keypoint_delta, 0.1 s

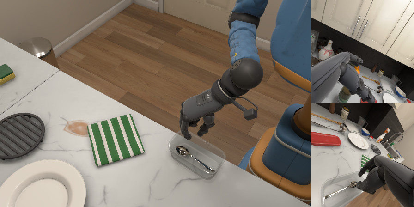R 95 661 478, -1 100 -2, -100 -1 -4, 6, tips 16 30 124, 25 63 125, 6 44 75, -13 40 67. L 282 375 222, -91 41 11, 17 11 98, 96, tips 17 13 122, 29 -106 124, 6 -107 125, -18 -107 121. Camera 792, -1 75 66, 100 2 0

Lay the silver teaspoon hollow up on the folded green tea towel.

R502525499505500500496500500t500500500i500500500m500500500r500500500 L500500500500500500500500500
